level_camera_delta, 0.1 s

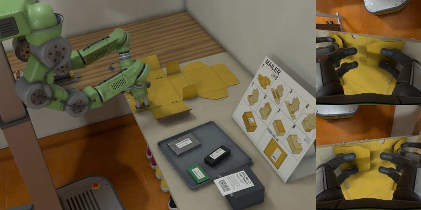R -203 1112 1571, -14 89 43, -27 -45 85, 49, tips 19 -33 132, 18 32 131, -18 31 131, -18 -32 131. L -234 1113 1671, 14 90 -42, -27 44 85, 48, tips 19 33 131, 18 -32 131, -18 -32 131, -18 33 131. Base. Camera 1134, -6 59 81, 99 10 0

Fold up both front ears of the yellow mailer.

R504475489491500497499t500500501i500500500m500500500r500500500 L498476511508500503499t500500501i500500500m500500500r500501500 B500500500
